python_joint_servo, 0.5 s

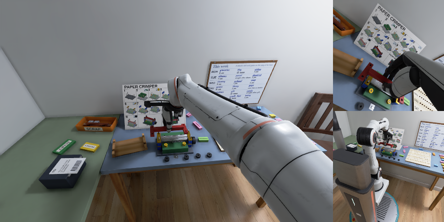R joints -10 -18 114 -21 55 -2, 529 83 158, -1 1 -100, 100 1 -1, 12, tips 22 49 176, 34 82 178, 9 82 178, -14 60 80, -31 59 73. Torso joints 290. Base. Camera 29 147 577, 84 -9 -54, -11 -99 0
arm.servo_j([-0.168, -0.308, 1.997, -0.373, 0.957, -0.037])
arm.gripper.move(0.012)
arm.move_thumb(0.022, 0.049, 0.176)
arm.move_index(0.034, 0.082, 0.178)
arm.move_middle(0.009, 0.082, 0.178)
arm.move_ring(-0.014, 0.060, 0.080)
arm.move_little(-0.031, 0.059, 0.073)
torso.move(0.290)
base.move(0.000, 0.000, 0.000)

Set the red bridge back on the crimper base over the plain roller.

arm.servo_j([-0.082, -0.288, 2.038, -0.314, 0.867, -0.088])
arm.gripper.move(0.000)
arm.move_thumb(0.024, 0.071, 0.168)
arm.move_index(0.032, 0.071, 0.173)
arm.move_middle(0.008, 0.071, 0.173)
arm.move_ring(-0.015, 0.061, 0.079)
arm.move_little(-0.030, 0.059, 0.073)
